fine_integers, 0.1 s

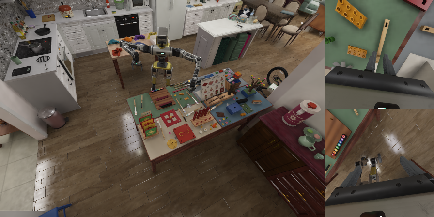R 349 -270 285, 1 0 -100, 0 -100 0, 110. L 425 465 56, 0 0 -100, -65 76 0, 20. Base. Camera 1758 248 1407, -60 -7 -80, -15 99 3
34898,-27043,28477,-31394,29,-87,11000,42466,46469,5553,10889,-29467,-38,1997,0,0,0

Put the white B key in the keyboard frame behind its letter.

34913,-27041,28468,-31395,29,-82,11000,42627,46523,4350,10837,-29517,1,1997,-13,-8,0
